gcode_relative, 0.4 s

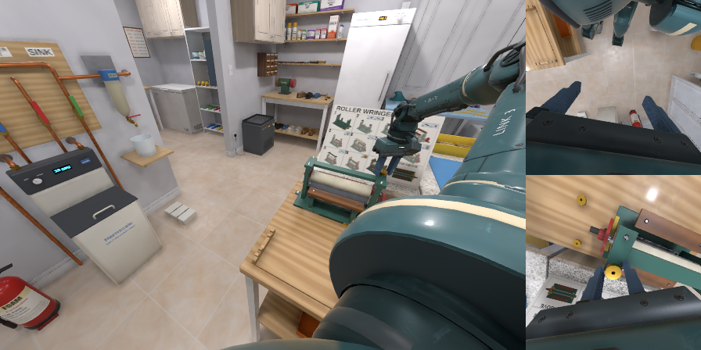R 238 -714 201, 0 -1 -100, 57 82 0, 34. L 260 124 447, 0 0 -100, 0 100 0, 110. Base. Head -39 34. Camera 98 -55 543, 64 -51 -57, -62 -78 0

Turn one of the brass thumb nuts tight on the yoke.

T1 G91 G1 X0.2 Y0.7 Z-1.0 A0.0 B0.0 C41.7 S34.4
